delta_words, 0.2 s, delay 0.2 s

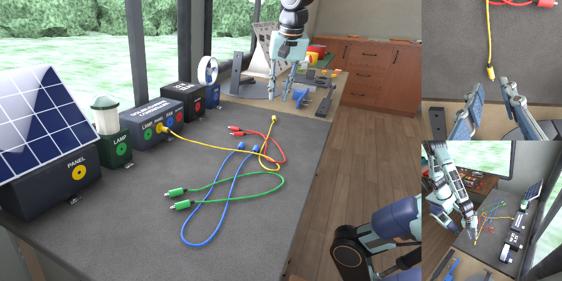R 222 239 803, 3 97 23, -99 0 12, 29. Base. Camera 338, 2 46 89, 100 -3 0

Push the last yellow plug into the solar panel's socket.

R right 9 down 5 away 5 cw 2
